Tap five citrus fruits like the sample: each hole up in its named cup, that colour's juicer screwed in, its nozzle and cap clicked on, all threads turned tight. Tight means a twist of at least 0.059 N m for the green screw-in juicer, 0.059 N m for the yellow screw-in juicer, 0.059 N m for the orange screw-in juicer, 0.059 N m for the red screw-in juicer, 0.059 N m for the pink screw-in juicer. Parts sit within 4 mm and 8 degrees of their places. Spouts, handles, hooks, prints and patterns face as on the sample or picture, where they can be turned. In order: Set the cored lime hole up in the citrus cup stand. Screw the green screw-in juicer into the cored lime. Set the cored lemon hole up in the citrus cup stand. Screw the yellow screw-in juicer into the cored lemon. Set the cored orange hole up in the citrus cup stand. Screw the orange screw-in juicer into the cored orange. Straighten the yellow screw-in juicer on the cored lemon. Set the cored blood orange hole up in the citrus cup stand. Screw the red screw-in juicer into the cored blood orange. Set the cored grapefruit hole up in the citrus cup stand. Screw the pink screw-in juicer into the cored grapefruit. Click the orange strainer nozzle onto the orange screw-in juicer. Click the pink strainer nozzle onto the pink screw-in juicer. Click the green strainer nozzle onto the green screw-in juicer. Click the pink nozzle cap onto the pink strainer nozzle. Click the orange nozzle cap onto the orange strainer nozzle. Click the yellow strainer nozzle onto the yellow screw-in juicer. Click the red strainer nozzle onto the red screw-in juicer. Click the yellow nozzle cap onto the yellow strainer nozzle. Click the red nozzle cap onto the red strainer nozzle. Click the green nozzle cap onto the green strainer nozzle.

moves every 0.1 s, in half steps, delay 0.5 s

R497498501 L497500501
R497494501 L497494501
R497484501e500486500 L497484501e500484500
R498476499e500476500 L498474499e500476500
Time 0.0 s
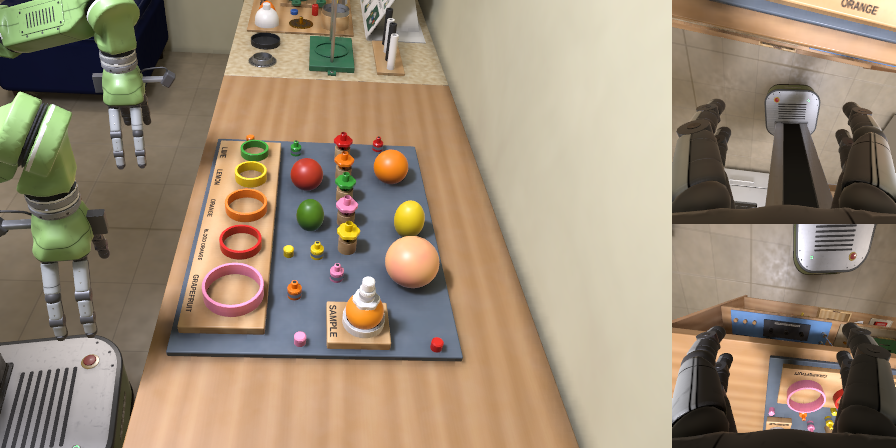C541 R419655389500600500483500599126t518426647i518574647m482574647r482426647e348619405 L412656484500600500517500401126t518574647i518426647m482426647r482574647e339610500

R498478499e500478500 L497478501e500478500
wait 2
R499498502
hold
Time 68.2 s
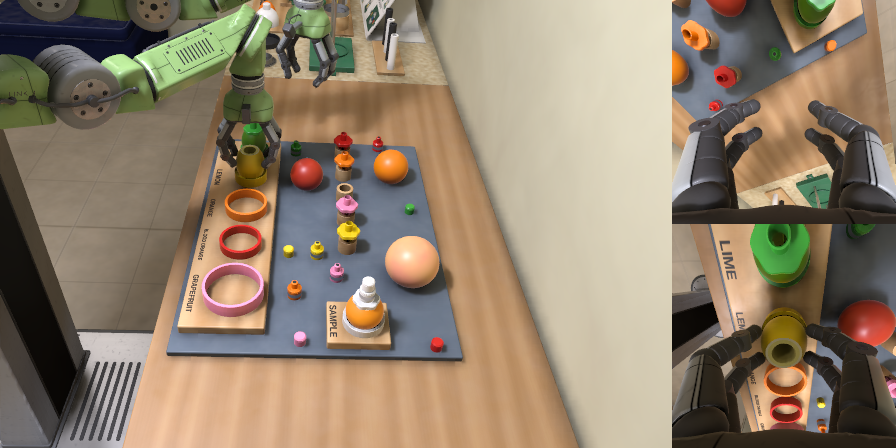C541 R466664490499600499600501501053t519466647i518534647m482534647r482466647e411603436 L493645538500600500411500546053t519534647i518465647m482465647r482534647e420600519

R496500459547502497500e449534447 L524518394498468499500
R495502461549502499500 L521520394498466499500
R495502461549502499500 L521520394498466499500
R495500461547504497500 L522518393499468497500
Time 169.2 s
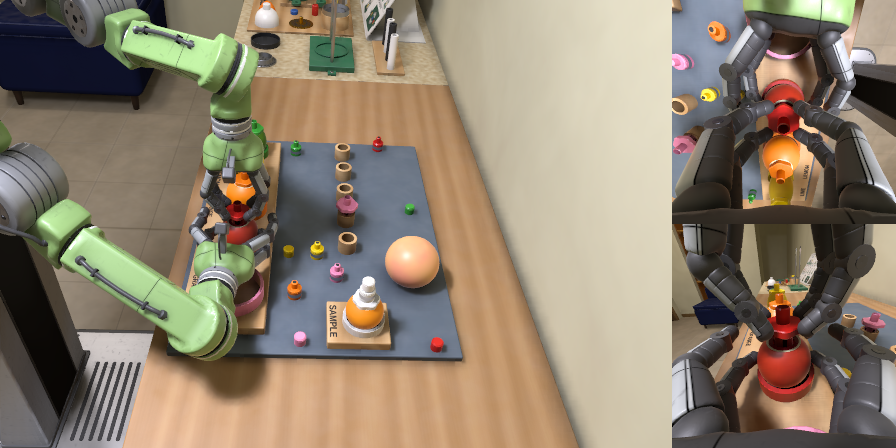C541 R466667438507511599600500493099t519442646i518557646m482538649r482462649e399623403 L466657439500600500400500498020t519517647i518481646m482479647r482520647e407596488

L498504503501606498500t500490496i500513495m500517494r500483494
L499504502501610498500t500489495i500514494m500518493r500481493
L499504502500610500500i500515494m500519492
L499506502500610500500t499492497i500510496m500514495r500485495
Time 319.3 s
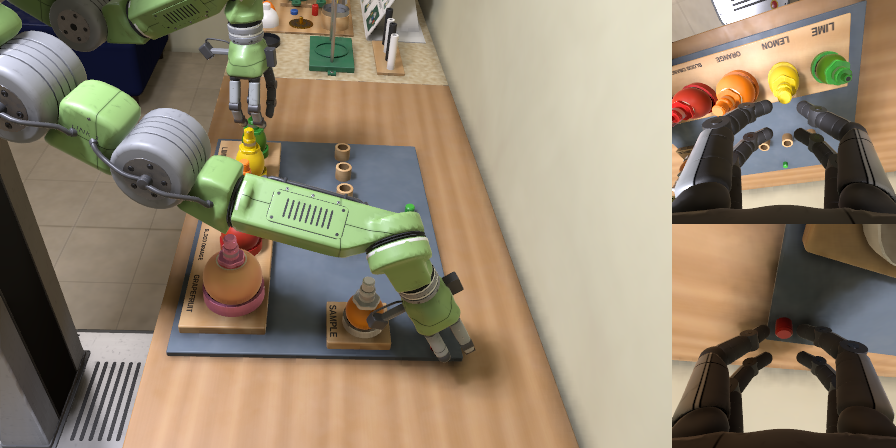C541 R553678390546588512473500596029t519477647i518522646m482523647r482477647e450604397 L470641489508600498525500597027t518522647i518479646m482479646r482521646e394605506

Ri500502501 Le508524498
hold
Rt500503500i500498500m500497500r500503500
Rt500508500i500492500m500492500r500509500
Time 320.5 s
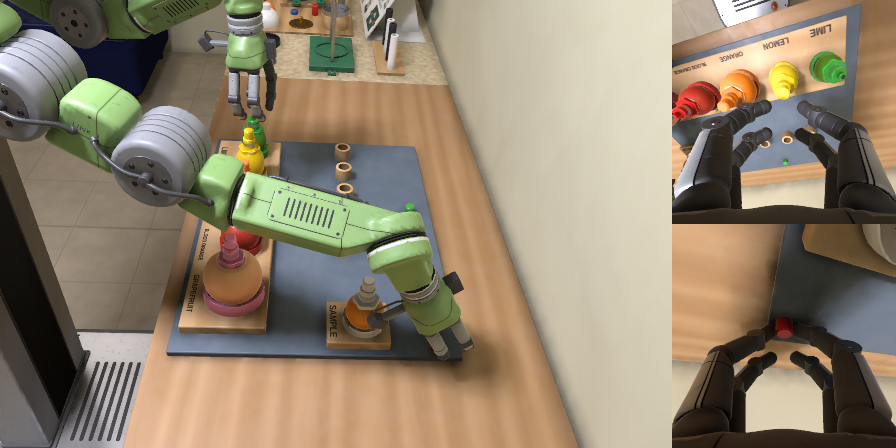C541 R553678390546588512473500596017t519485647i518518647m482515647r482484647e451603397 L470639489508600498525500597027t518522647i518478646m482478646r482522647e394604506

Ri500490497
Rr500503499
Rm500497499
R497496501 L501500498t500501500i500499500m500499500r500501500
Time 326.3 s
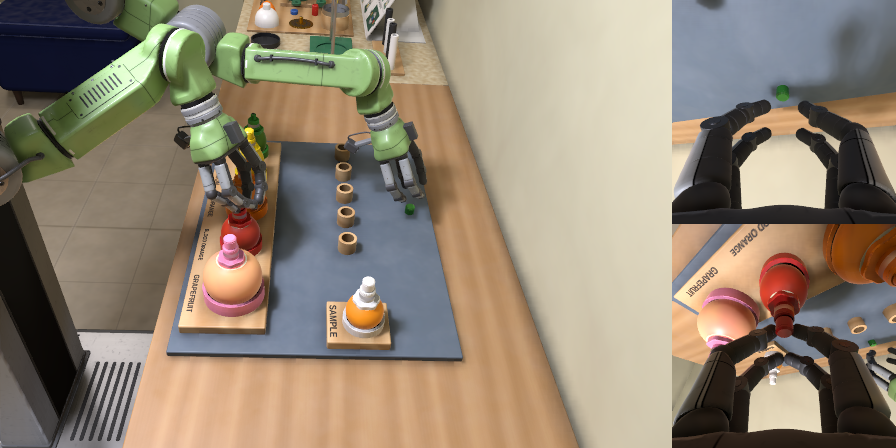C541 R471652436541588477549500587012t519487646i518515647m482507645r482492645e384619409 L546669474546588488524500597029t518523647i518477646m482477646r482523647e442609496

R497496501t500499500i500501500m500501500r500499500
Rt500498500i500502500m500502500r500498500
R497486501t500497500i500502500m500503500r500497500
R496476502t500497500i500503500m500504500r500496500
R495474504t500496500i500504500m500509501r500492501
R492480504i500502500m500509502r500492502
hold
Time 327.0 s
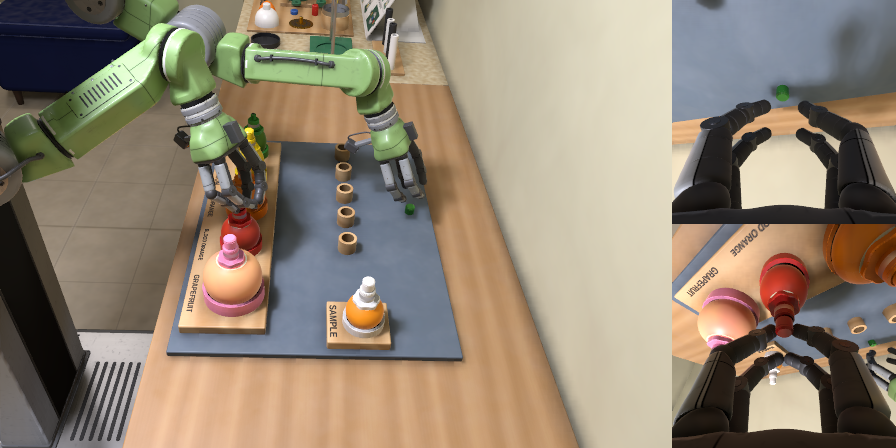C541 R471651436541588477549500587014t519486647i518516647m482507645r482492645e384619409 L546669474546588488524500597029t518523647i518477646m482477646r482523647e442609496

Rt500499500m500504501r500496501
hold
hold
R497498501t500505500i500494499m500495500r500505500
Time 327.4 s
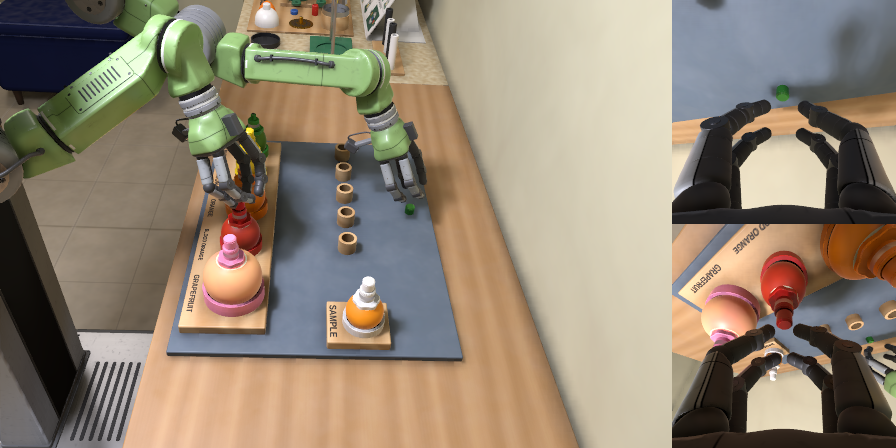C541 R471648437541588477549500587020t519483647i518518647m482511645r482489645e385618410 L546669474546588488524500597029t518523647i518477646m482477646r482523647e442609496

R497496501m500495500r500505500
Rt500505500i500494500
R497498501t500505500i500495500m500495500r500505500
R497502501t500505500i500495500m500495500r500505500
R498504499t500505500i500495500m500495500r500505500
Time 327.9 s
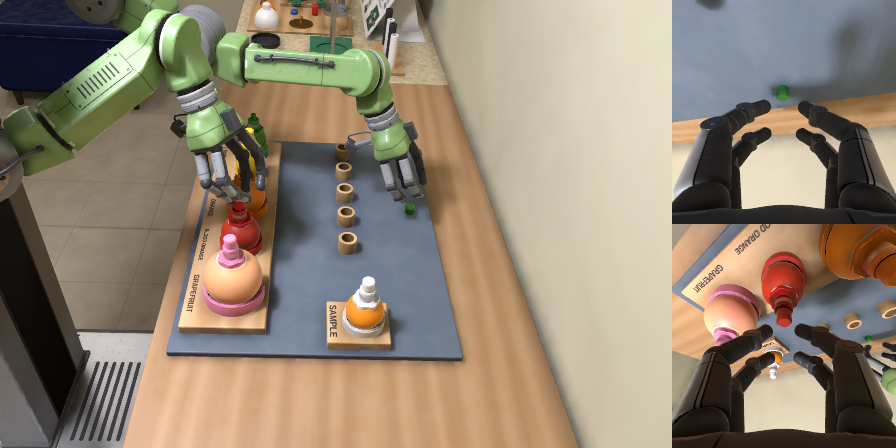C541 R470647437541588477549500587024t519480647i518520647m482519646r482481646e385617410 L546669474546588488524500597029t518523647i518477646m482477646r482523647e442609496

Rt500505500i500495500m500495500r500505500
Rt500505500i500495500m500495500r500505500
Rt500505500i500495500m500495500r500505500
R497502501t500504498i500494497m500494497r500506497
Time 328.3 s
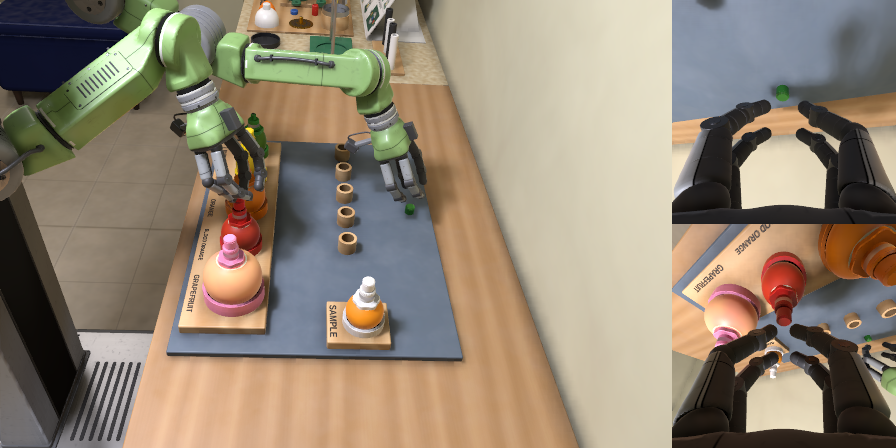C541 R470646437541588477549500587012t519486647i518514647m482514646r482486646e385617410 L546669474546588488524500597029t518523647i518477646m482477646r482523647e442609496

R497516501t500517491i500475486m500476487r500524487
R498528499t500513494i500482491m500483492r500517492
R497538498t500507497i500492497m500492497r500508497
R498548496
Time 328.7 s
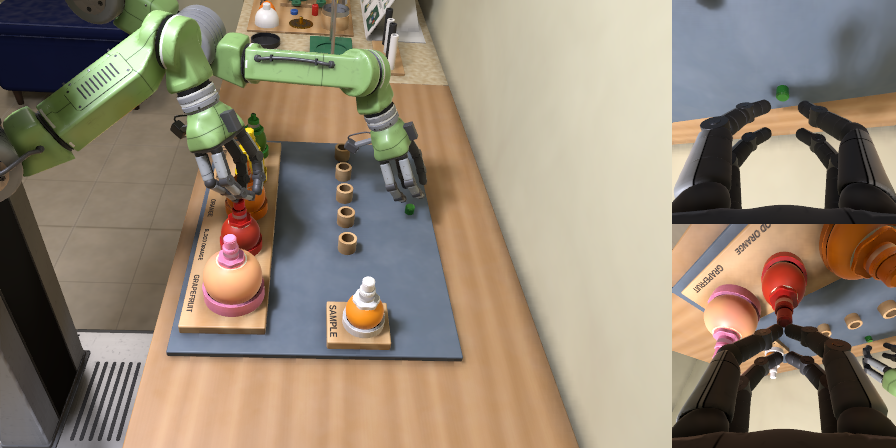C541 R470647437541588477549500587001t519492647i518509647m482509647r482491647e385617410 L546669474546588488524500597029t518523647i518477646m482477646r482523647e442609496

R497546498t500509497i500493499m500490496r500510496
Rt500510496i500492499m500489495r500511495
R497532498t500511496i500490498m500487494r500513494
R497520498t500512495i500489497m500486493r500514493
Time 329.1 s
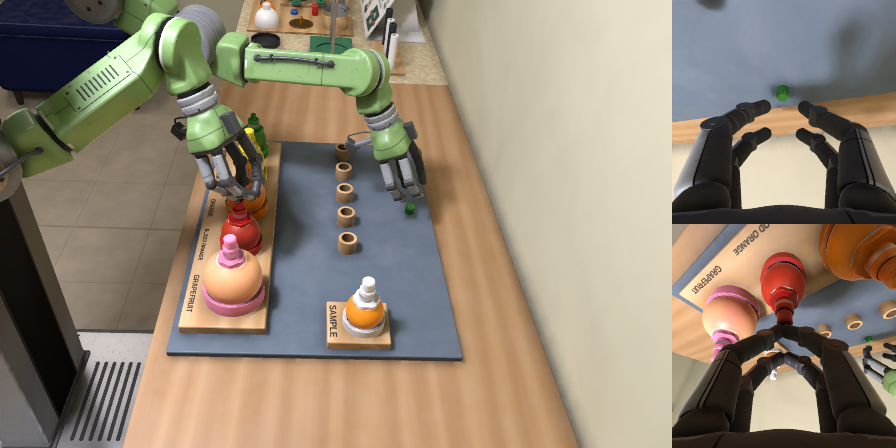C541 R470648437541588477549499587000t518494647i518504644m482505646r482495646e384618409 L546669474546588488524500597029t518523647i518477646m482477646r482523647e442609496

R497510501t500513495i500488497m500485493r500515493
R496502502t500514494i500486495m500484492r500516492
Rt500515493i500485494m500483491r500517491
Rt500516492i500484492m500482490r500519490
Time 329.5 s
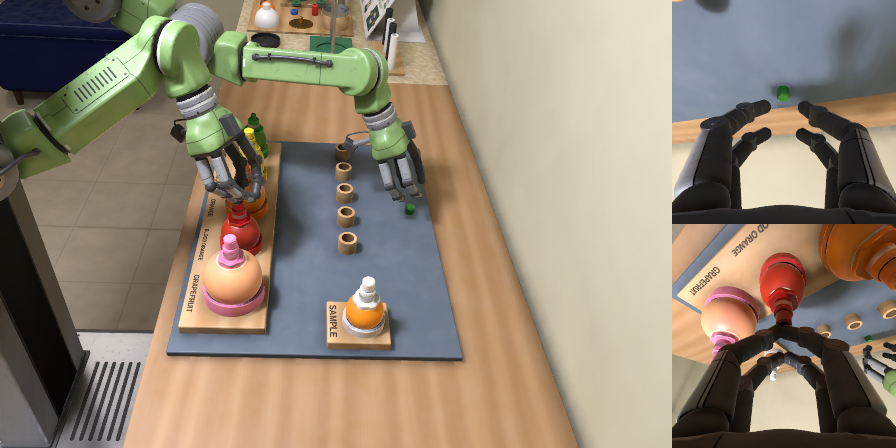C541 R470648437542588478549498587000t518493647i518503643m482506646r482494646e384618409 L546669474546588488524500597029t518523647i518477646m482477646r482523647e442609496

R497504501i500482491m500480489r500520489
Rt500517491i500481490r500521488
Rt500518491i500480490m500478488r500522488
Rt500517491i500481490m500479488r500521488
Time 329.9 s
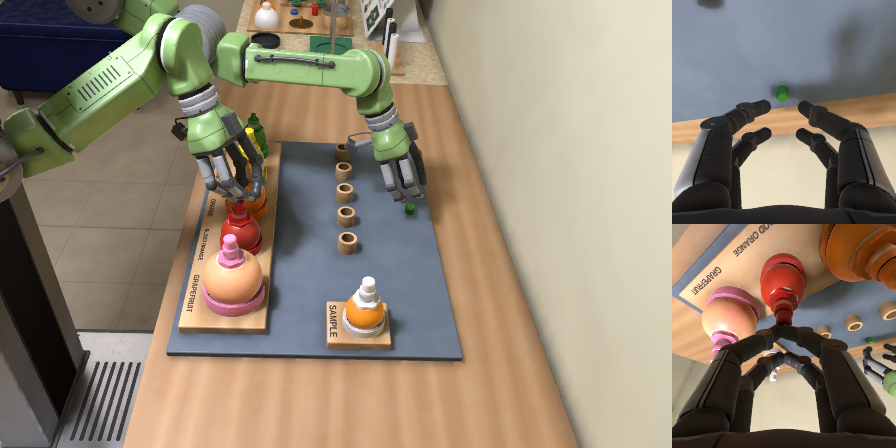C541 R470648437540589478549500587000t518493647i518503644m482505646r482494646e385618410 L547669474546588488524500597029t518523647i518477646m482477646r482523647e442609496

Rt500513494i500487494m500485493r500515493
Rt500508497i500493498m500492497r500508497
Ri500494498m500493497 L500502500
Rt500503498i500500499m500498498r500502498 L504514498500502500500
R498502499t500493499i500510501m500508499r500492499 L511526495
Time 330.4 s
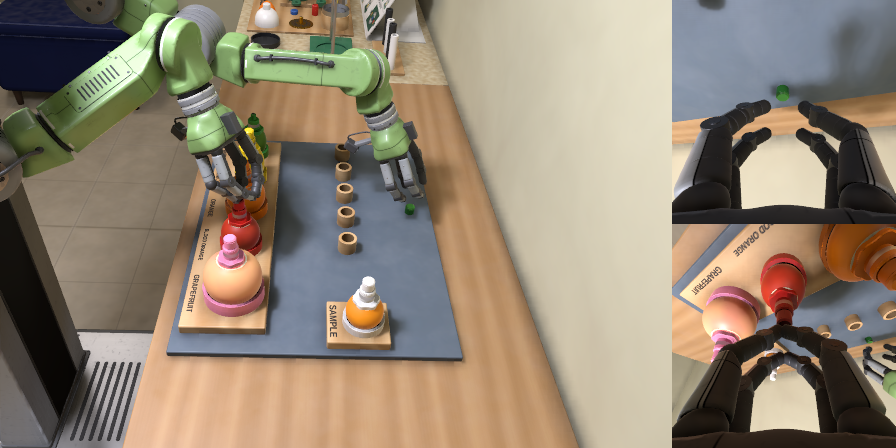C541 R470648437541588477549500587000t518493647i518503645m482505646r482495646e384618410 L546669474546588488524500597029t518523647i518477646m482477646r482523647e442609496

Rt500486499i500517502m500515500r500485500 L513532494
R498498499t500487500i500518502m500515501r500485501 L513532494
R497482501i500518502 L512528496
R497466501i500514501 L509520497
R497458501i500505501 L504510498
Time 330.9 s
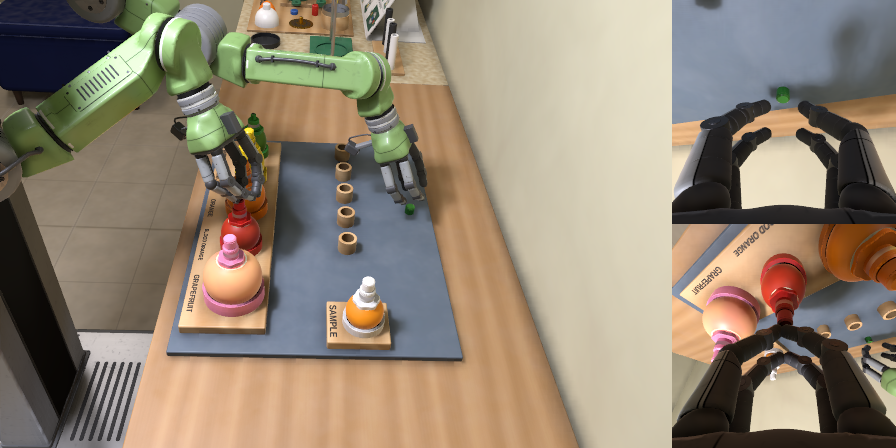C541 R470648437541588477549500587000t518493647i518504645m482506647r482494647e384618410 L547670473546588488525500597029t518523647i518477646m482477646r482523647e443609496

R497462501i500498500
R497478501
hold
Ri500498500
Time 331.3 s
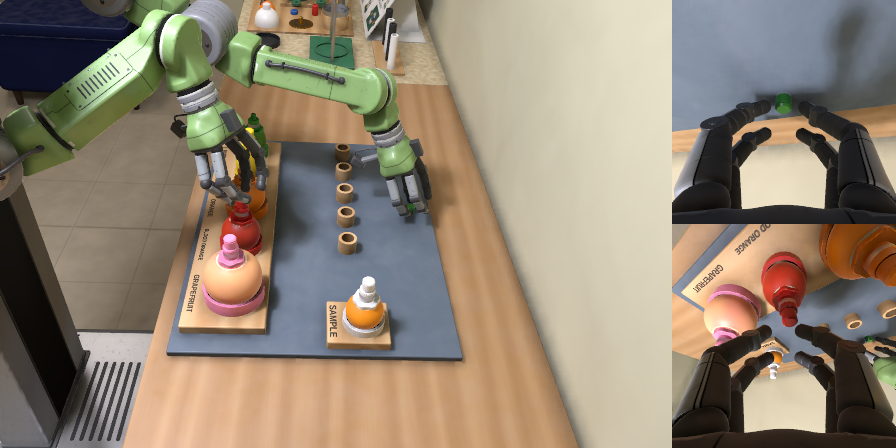C541 R470646437541588477549500587028t518479647i518523646m482521647r482479647e385617410 L550678472545588488525500597029t518523647i518477646m482477646r482523647e447605495

Lt500501500
Li500499500
Li500499501
Lt500498500i500502500m500502500r500497500
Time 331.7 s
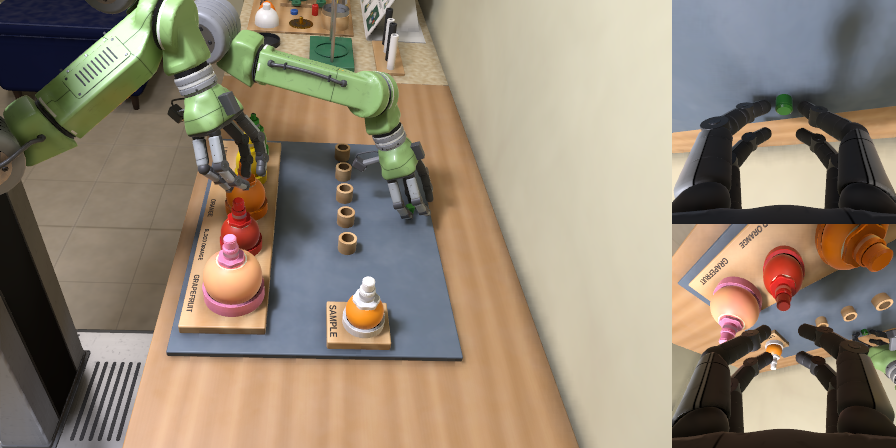C541 R470640437541588477549500587029t518479647i518523647m482522647r482478647e386615411 L551679472546588488525500597029t518523647i518478646m482477646r482523647e449604495

Lt500492500i500508500m500508500r500492500
Lt500498500i500502500m500502500r500497500
Lt500495499i500508498m500508498r500492498
Lt500493497i500511496m500511496r500489496
Lt500493498m500510497
R497498501 Li500507498r500494498
Li500505499m500501500r500499500
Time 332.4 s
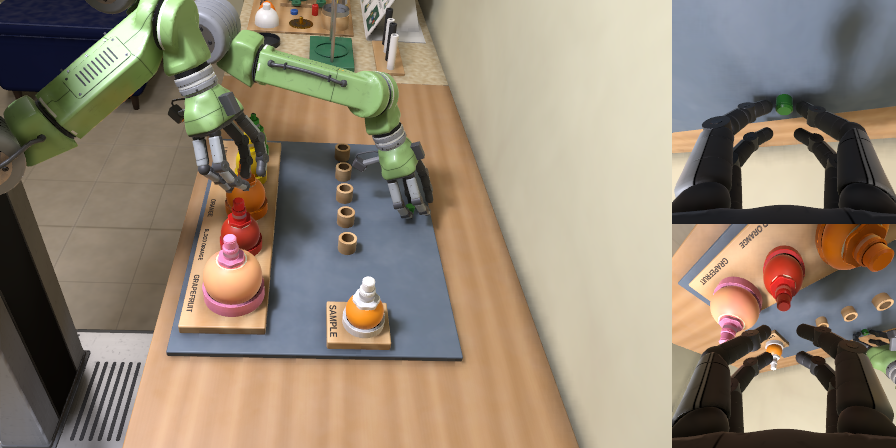C541 R470640437541588477549500587028t518479647i518522647m482522647r482478647e386615411 L551679472546588488525500597022t518519647i518481646m482481647r482519647e449604495

Lt500496499i500504499m500499501r500501501
R499500497 L497496501t500499500i500501500m500496502r500505502
R505500484501492503500e502512501 L494480501500498500500i500502500
R512502467501484506500 L487464506500496500500r500503501
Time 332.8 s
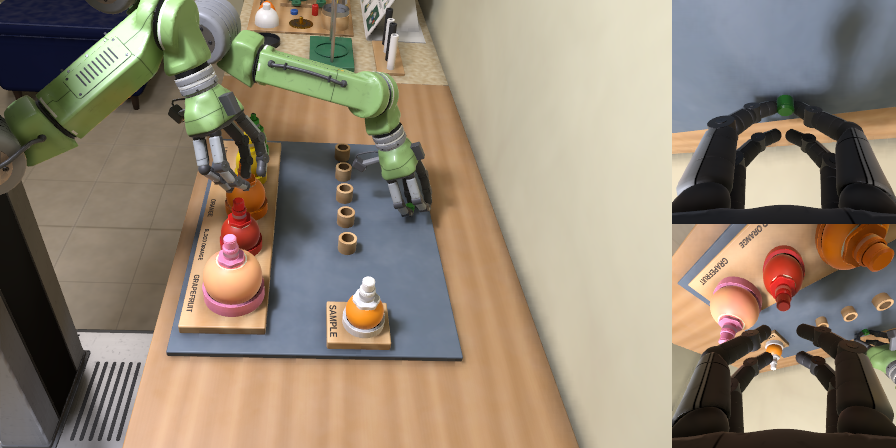C541 R470640437541588477549500587028t518479647i518522647m482522647r482478647e386615411 L551679472546588488525500597014t518516645i518486645m482491643r482509643e449604495

R518504447503474509500 L467456514500486500500t500497499i500504499m500499500r500500501
R522506433504468512500 L444458528500476500500m500501500r500499500
R524506427504466512500 L423462538500466500500t500496499i500505498m500502499r500497499
R522506433503468509500 L411466545500460500500t500495499i500506498m500503499r500497499
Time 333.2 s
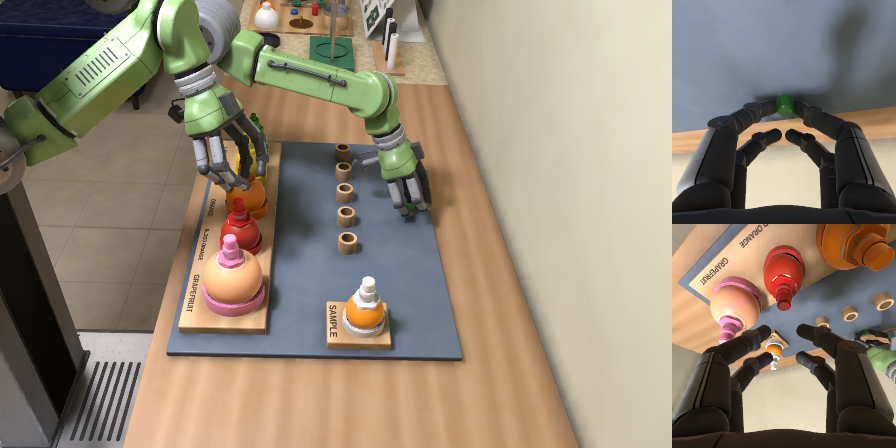C541 R470640437541588477549500587028t518479647i518522647m482522647r482478647e386615411 L551678472545588488525500597015t518516646i518485645m482489645r482511644e449604495

R518504450502476508500 L407470547500458500500i500507498m500503499r500496499
R512504467501484506500 L409470548500458500500t500494498i500508498m500504499r500496499
R505500484501492503500 L409470548502458501500i500509497r500497499
L409470548502456501500t500493498i500510497m500504499r500497499
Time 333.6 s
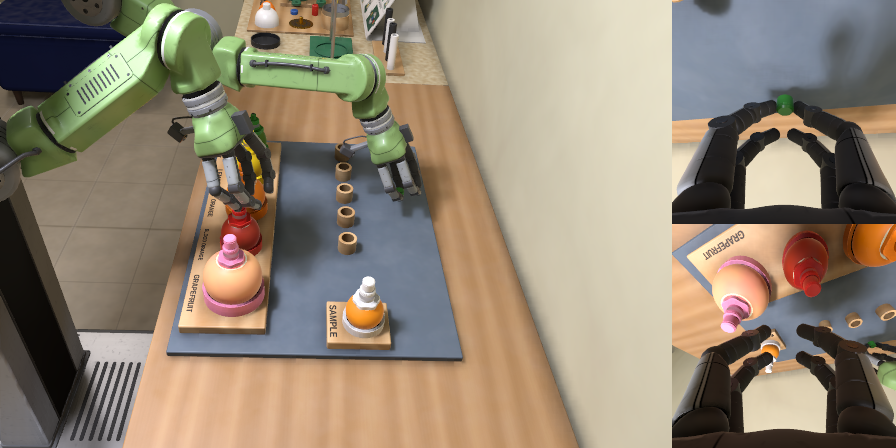C541 R475641425537592487531501595028t518479647i518522647m482522647r482478647e385617410 L543670476547588494513500599015t518516646i518485646m482488645r482512645e440611496

L406470548502456501500
L408470550499458502500
L409470548499458502500
L409470548502456501500e446504513
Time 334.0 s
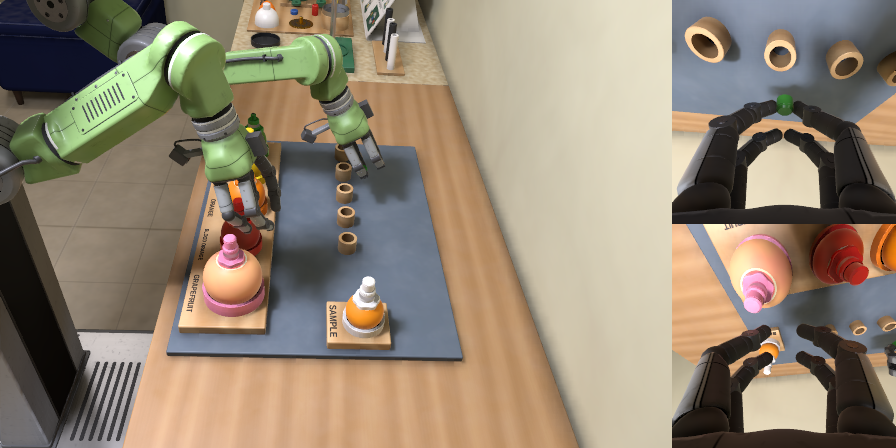C541 R478642416534594495515499599028t518479647i518522647m482522647r482478647e388617410 L524663486547588507484500599013t518515646i518486646m482492644r482508644e422620499

L409470548502456501500e449504512
L410470546501458503500
L410470546501458503500
L413472546502458501500
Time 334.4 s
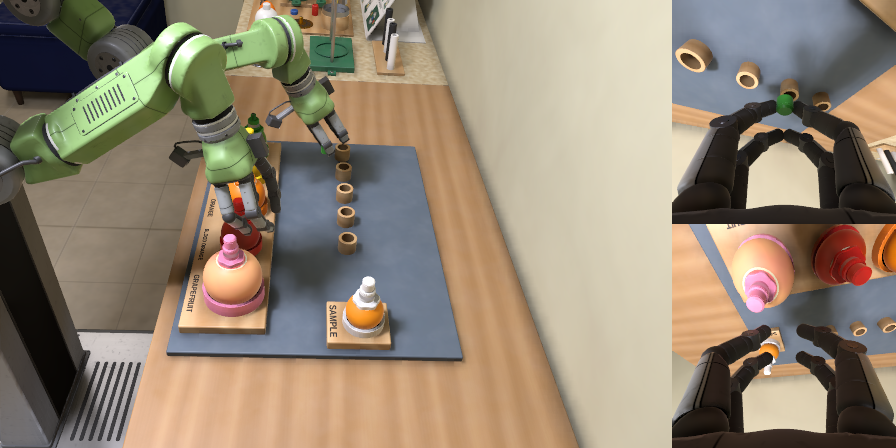C541 R478642416533594495515500599028t518479647i518522647m482522647r482478647e389617410 L505657496543588520456501590013t518515647i518486646m482493644r482507644e408622502

L423476541502462501500
L434480535501468503500
L452484526499476502500
L467490517500484500500
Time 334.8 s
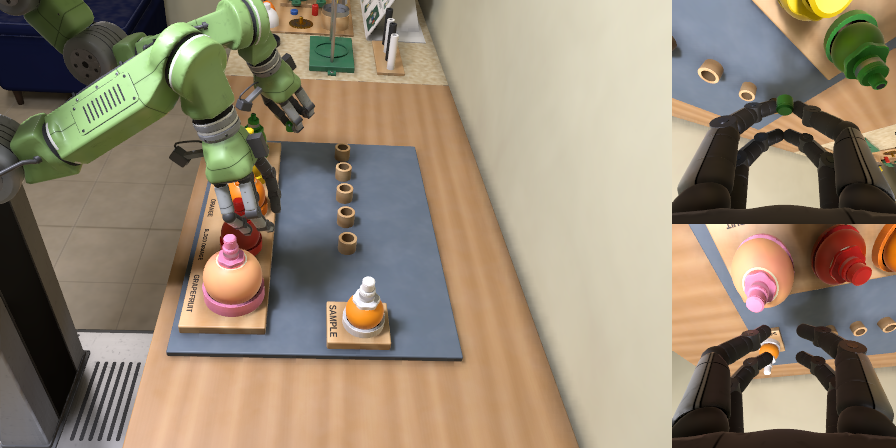C541 R478642416533594495515500599028t518479647i518522647m482522647r482478647e389617410 L488652505536588531434501575013t518515647i518486646m482493644r482507644e396623504

L483496508502492501500t500494498i500509497m500501500r500499500
L493498503t500496499i500505498m500497501r500502501
L497500501r500503501
hold
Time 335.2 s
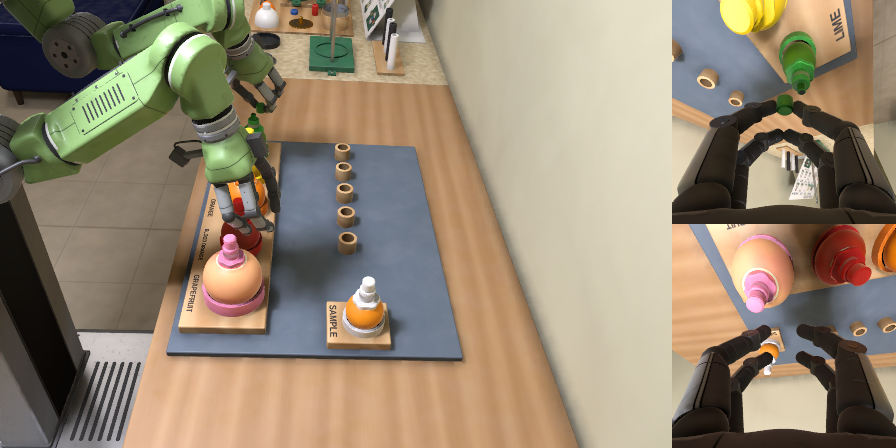C541 R478642416533594495515500599028t518479647i518522647m482522647r482478647e389617410 L471646514525588540416500553013t518515647i518486646m482493644r482507644e387620507

hold
hold
hold
hold
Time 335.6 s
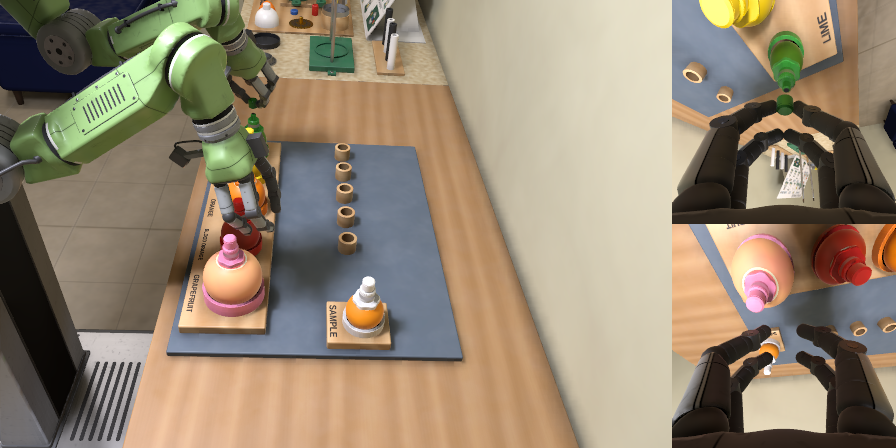C541 R478642416533594495515500599028t518479647i518522647m482522647r482478647e389617410 L468645515523588541413500549013t518515647i518486646m482493644r482508644e385619508

hold
L498498499
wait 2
L498500499
hold
L497502501
L496510502
L495522504
L495524504
L496522502
L497518501
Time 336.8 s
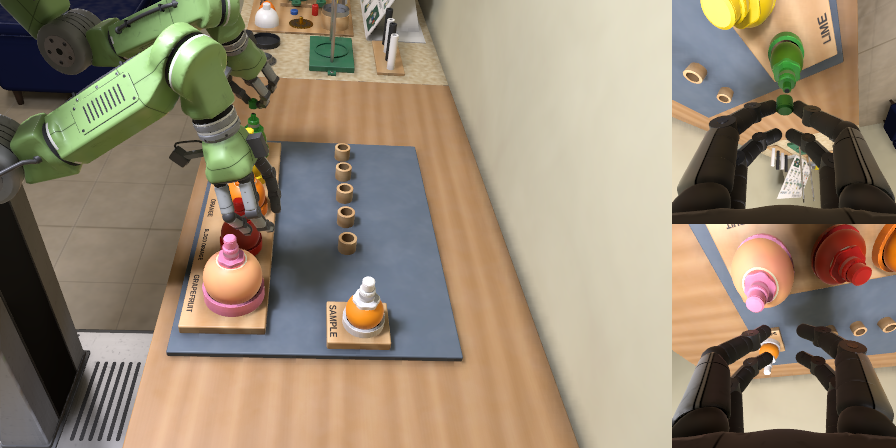C541 R478642416533594495515500599028t518479647i518522647m482522647r482478647e389617410 L468645515523588541413500549014t518515647i518485646m482491645r482510645e385619508

L498516499
L498510499
hold
hold
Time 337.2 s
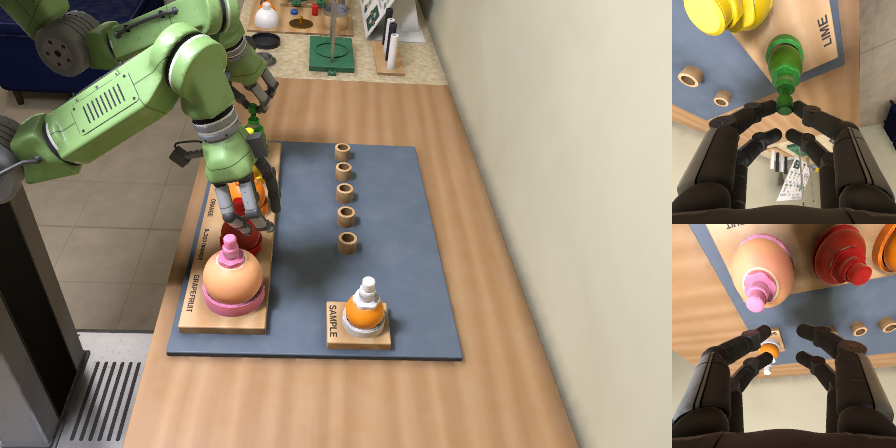C541 R478642416533594495515500599028t518479647i518522647m482522647r482478647e389617410 L468649516523588541413500549014t518515647i518485646m482491645r482510645e383620508

hold
hold
hold
hold
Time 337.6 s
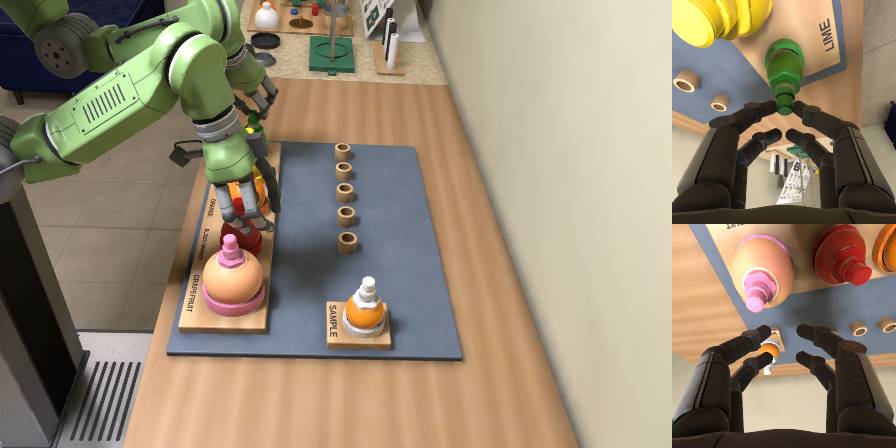C541 R478642416533594495515500599028t518479647i518522647m482522647r482478647e389617410 L468652516523588541413500549014t518515647i518486646m482491645r482510645e383621508

Lt500498499i500503499
L497498501t500501500i500501500
Li500499500m500499500r500501500
L498496499t500502500i500498500m500498500r500502500
L498486499t500502500i500497500m500497500r500503500
L497476501t500503500i500497500m500496500r500504500
L496476499t500503500i500497500m500494501r500506501
L496480499m500494501r500506501
Lm500495501r500505501
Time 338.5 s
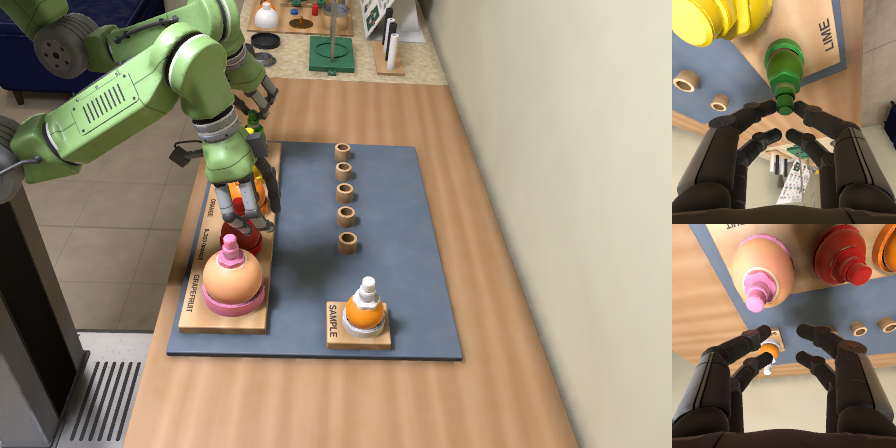C541 R478642416533594495515500599028t518479647i518522647m482522647r482478647e389617410 L468652516523588541413500549016t518517647i518485646m482490645r482510645e382621508

Lt500500499i500499500m500496501
Lr500502501
Lm500498501
Lt500497500i500502500m500501500r500499500
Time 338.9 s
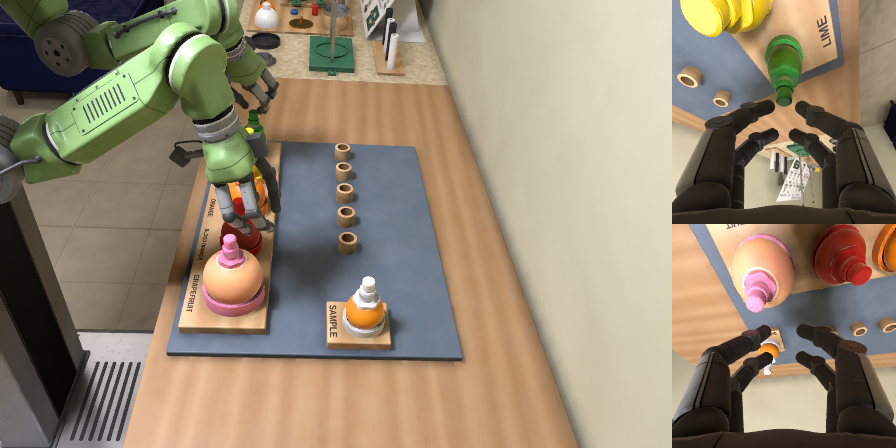C541 R478642416533594495515500599028t518479647i518522647m482522647r482478647e389617410 L467648516523588541413500549023t518520647i518481646m482485645r482515645e383620508

L497498501t500496500i500505500m500504500r500495500
L498496499
Lt500496500i500505500m500504500r500496500
Lt500496500i500505500m500504500r500495500
L497502501t500496500i500505500m500504500r500495500
Lt500496500i500505500m500504500
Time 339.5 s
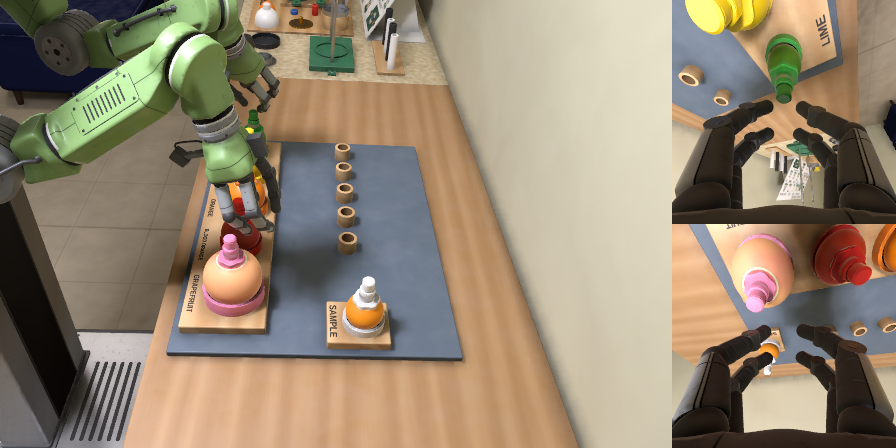C541 R478642416533594495515500599028t518479647i518522647m482522647r482478647e389617410 L467647516523588541413500549023t518520646i518480646m482481646r482519646e383619508

L497502501t500496500i500505500m500504500r500495500
Lt500496500i500505500m500504500r500495500
Lt500496500i500505500m500504500r500495500
L497500501t500496500i500504500m500504500r500496500
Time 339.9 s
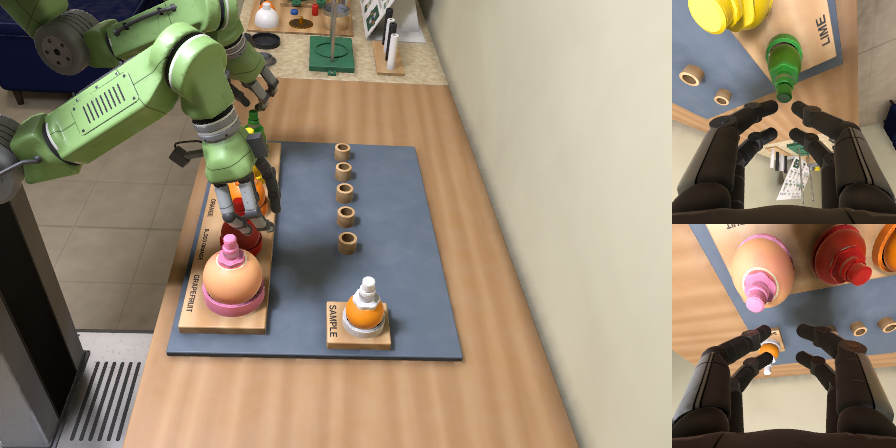C541 R478642416533594495515500599028t518479647i518522647m482522647r482478647e389617410 L467647516523588541413500549012t518515646i518486646m482485646r482514646e383619508

Lt500496500m500504500r500497500
L497502501t500497498i500506497m500505498r500494497
L497514501t500492496i500513494m500512495r500487494
L496530502t500496498i500507497m500506497r500493497
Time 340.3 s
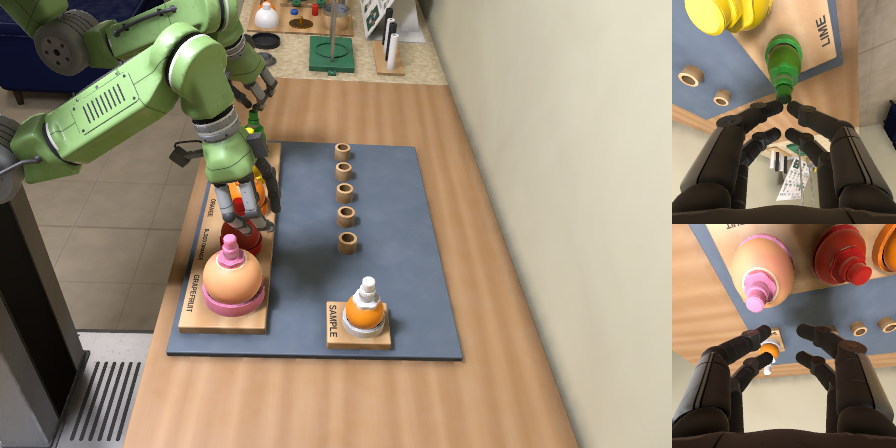C541 R478642416533594495515500599028t518479647i518522647m482522647r482478647e389617410 L467647516523588541413500549002t518510646i518492647m482490646r482508647e383619508

L495540504m500505498r500494498
L493548507t500494498i500509497m500508496r500491496
L494550506
L496546507t501493498
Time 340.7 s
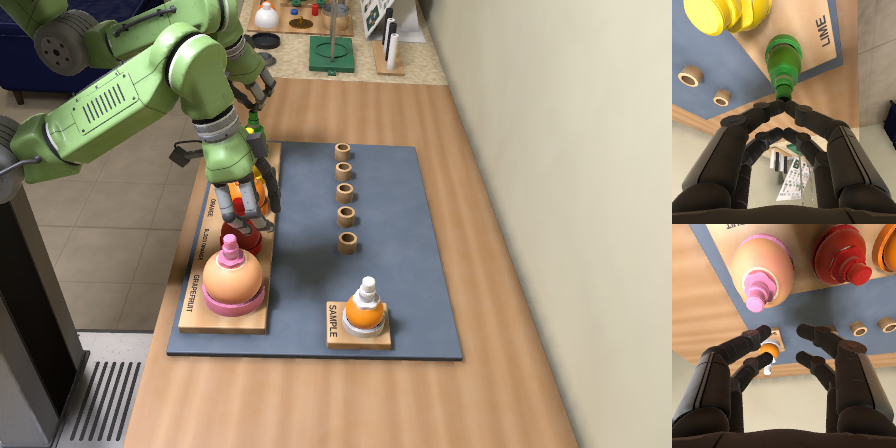C541 R478642416533594495515500599028t518479647i518522647m482522647r482478647e389617410 L467648516523588541413500549000t518507646i518495647m482493647r482505647e383619508

L498532506t501492497i500507500m500510496r500490495
L501520506t501491497i500508500m500511496r500488495
L502508504t501490496i500509499m500512495r500487494
L501502503t501488496i500510498m500514494r500486494
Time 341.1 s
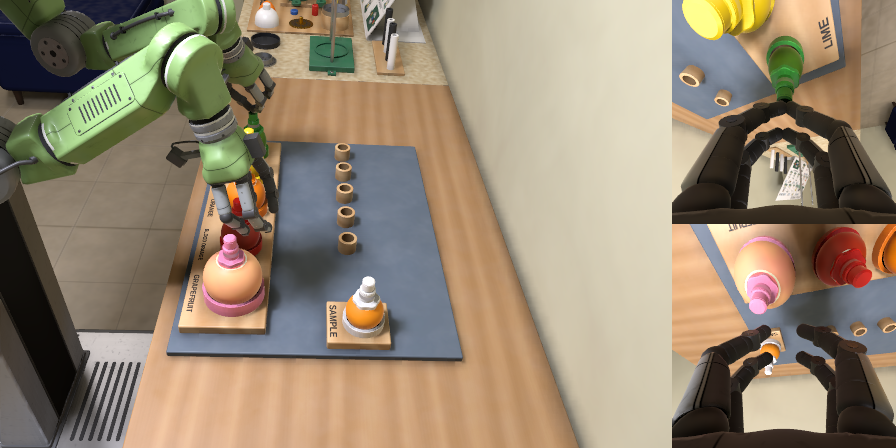C541 R477642415534594495515500599028t518479647i518522647m482522647r482478647e389617410 L467649515525588541413502549000t517508647i518498642m482493646r482505647e382620508

L498502503t501487494i500511496m500515493r500485492
Lt501486494i500512495m500516492r500484492
Lt501485493i500514494m500517492r500482491
L499504502i500515493m500518491r500481490
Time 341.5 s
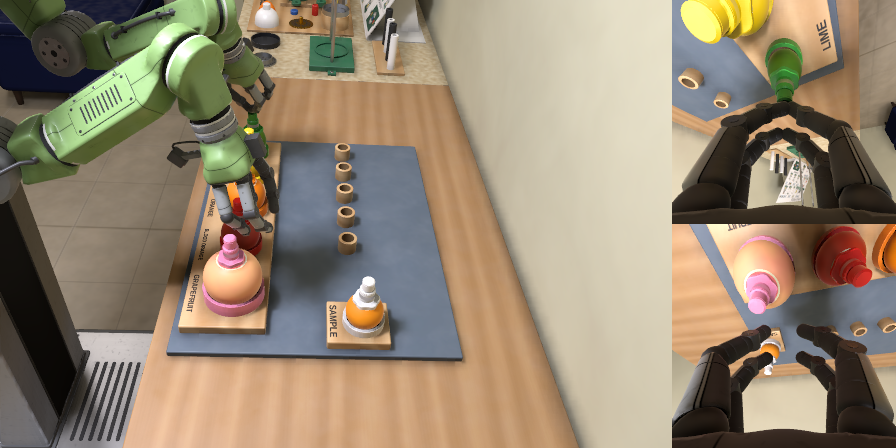C541 R478642416534594495515500599028t518479647i518522647m482522647r482478647e389617410 L467649515523588540413501549000t517509647i518499643m482493646r482504646e383620508

Lt500484492i500517492m500520490r500480489
L499504502t500483491i500518490m500521488r500479488
Lt500482491i500519490m500522488r500478487
Lt500481490i500520489m500523487r500477486
